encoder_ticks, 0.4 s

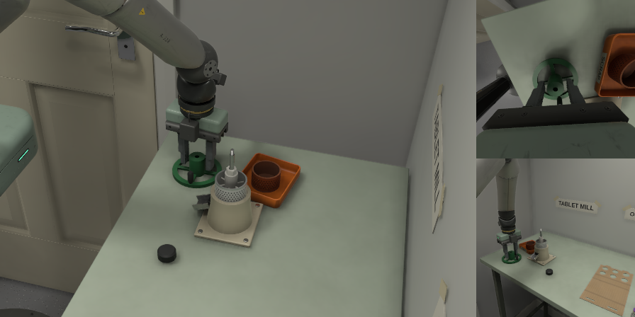R joints 9 43 43 112 -43 43 -23, 475 201 31, 0 0 -100, 99 -12 0, 44. Torso joints 537. Camera 770 -739 806, -17 77 -62, 97 25 4
2148,2533,2541,3318,1558,2538,1787,44,537

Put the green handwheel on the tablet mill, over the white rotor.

2148,2533,2540,3319,1558,2537,1787,4,537
